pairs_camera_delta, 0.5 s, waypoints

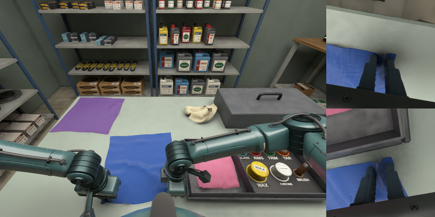R 36 279 494, -1 76 65, -1 65 -76, 16. L -187 300 470, 0 76 65, -100 -4 5, 14. Base. Head 0 40. Camera 545, 0 -77 -64

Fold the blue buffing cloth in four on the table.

R: position x=+0 y=+8 z=-7 rotation rx=-0.2 ry=+0.0 rz=+0.0 grip=+15 | L: position x=-10 y=+0 z=+1 rotation rx=-0.3 ry=+0.0 rz=+0.0 grip=+18 | head pan=+0.0 tilt=+0.1
